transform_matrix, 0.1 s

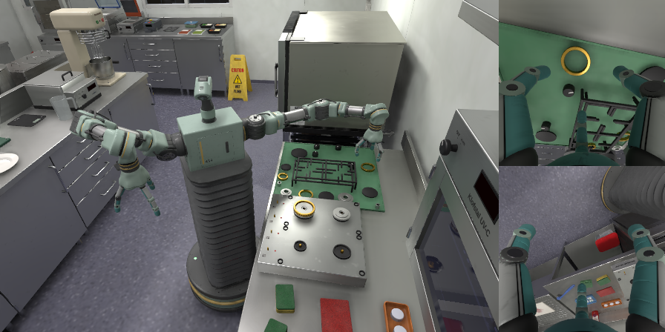R 416 -345 353, 0 0 -100, 0 100 0, 142, tips 0 -82 147, 71 41 147, -71 41 147. L 232 779 117, 0 -1 -100, 99 14 0, 105, tips 0 60 147, 52 -30 146, -52 -30 147. Base. Camera 1297 -248 1080, -76 26 -60, 35 93 -5
right matrix: -1.000 0.001 0.000 0.416 0.001 1.000 0.001 -0.345 0.000 0.001 -1.000 0.353; gripper: 0.142; thumb: 0.000 -0.082 0.147; index: 0.071 0.041 0.147; middle: -0.071 0.041 0.147
left matrix: -0.142 0.990 0.001 0.232 0.990 0.142 -0.012 0.779 -0.012 0.000 -1.000 0.117; gripper: 0.105; thumb: 0.000 0.060 0.147; index: 0.052 -0.030 0.146; middle: -0.052 -0.030 0.147
base: 0.000 0.000 0.000

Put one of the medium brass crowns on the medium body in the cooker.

right matrix: -1.000 0.001 0.001 0.416 0.001 1.000 0.001 -0.345 -0.001 0.001 -1.000 0.353
left matrix: -0.130 0.992 -0.002 0.225 0.992 0.130 0.000 0.797 0.000 -0.002 -1.000 0.082; middle: -0.053 -0.030 0.147
